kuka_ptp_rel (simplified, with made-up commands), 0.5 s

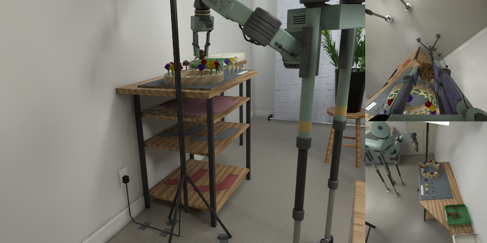R joints -107 106 58 110 -119 -103 6, 519 273 1045, 16 -6 -98, 34 94 0, 30. Torso joints 597. Base. Camera -491 1147 1130, 77 -57 -28, -61 -79 -6

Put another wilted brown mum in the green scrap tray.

PTP_REL {A1 -0.13, A2 -0.04, A3 -0.10, A4 0.02, A5 -0.04, A6 -0.04, A7 0.07}
GRIP(28.1)
SET_base({forward 49.0, left -78.2, turn_left 3.28})
